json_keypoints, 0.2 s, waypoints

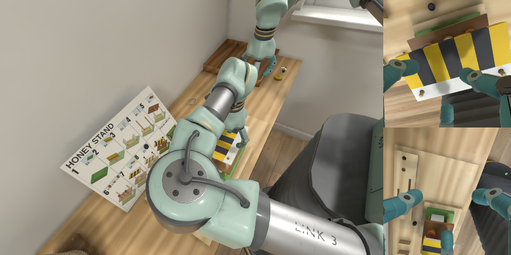R 465 -230 283, 0 0 -100, -96 28 0, 69, tips 0 -42 147, 37 22 146, -37 21 147. L 442 36 226, 0 1 -100, 25 -97 -1, 62, tips 0 26 147, 41 -24 147, -39 -22 146. Base. Camera 328 350 728, 39 -46 -80, -84 -54 -10
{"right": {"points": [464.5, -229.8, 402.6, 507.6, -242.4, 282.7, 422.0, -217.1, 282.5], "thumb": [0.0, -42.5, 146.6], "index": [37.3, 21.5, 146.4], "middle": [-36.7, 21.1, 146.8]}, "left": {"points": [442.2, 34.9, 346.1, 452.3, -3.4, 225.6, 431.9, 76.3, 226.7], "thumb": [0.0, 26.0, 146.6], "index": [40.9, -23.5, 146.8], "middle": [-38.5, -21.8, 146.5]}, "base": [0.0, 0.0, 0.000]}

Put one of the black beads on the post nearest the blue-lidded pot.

{"right": {"points": [464.6, -229.9, 402.5, 508.0, -242.7, 282.6, 421.7, -217.2, 282.4], "thumb": [0.0, -42.8, 146.6], "index": [37.6, 21.8, 146.5], "middle": [-37.4, 21.3, 146.5]}, "left": {"points": [442.0, 107.8, 341.9, 457.4, 79.4, 221.7, 427.1, 138.1, 222.1], "thumb": [0.0, 22.0, 146.6], "index": [30.9, -17.5, 146.8], "middle": [-28.5, -15.8, 146.5]}}
